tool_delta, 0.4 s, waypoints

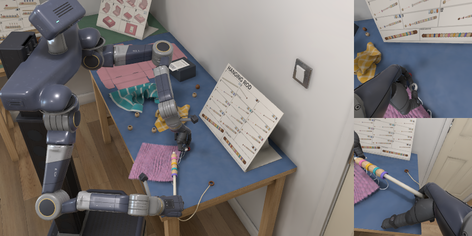R -42 1168 902, -1 90 44, 98 -7 16, 36, tips 60 -13 115, 21 42 62, 5 33 87, -10 37 59, -15 24 69. L 7 1131 1171, 0 91 -42, -43 -38 -82, 9, tips 18 -30 107, 18 -63 109, 6 -45 64, -10 -42 58, -22 -41 52. Base. Camera 1953, -1 63 78, 100 2 0

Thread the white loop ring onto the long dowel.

R500500500500500500499t500500501i500500500m500500501r499503498l502500499 L491517495469514499491t500497498i501506497m500500500r500500500l501501501 B500500500
